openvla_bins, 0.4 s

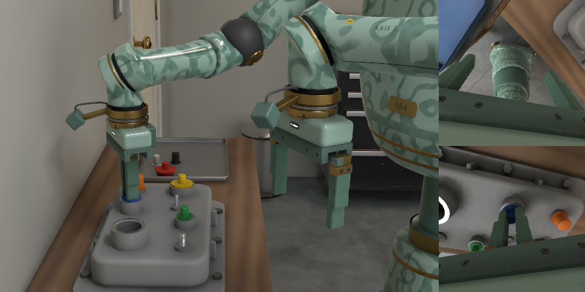R -154 76 1084, -1 95 33, -42 -30 86, 12. L 112 72 822, -1 95 32, -49 -29 82, 110. Base. Camera 525, 1 -95 -33

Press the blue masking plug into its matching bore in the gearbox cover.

128 118 125 127 129 129 61 128 128 128 128 128 128 255 128 128 128
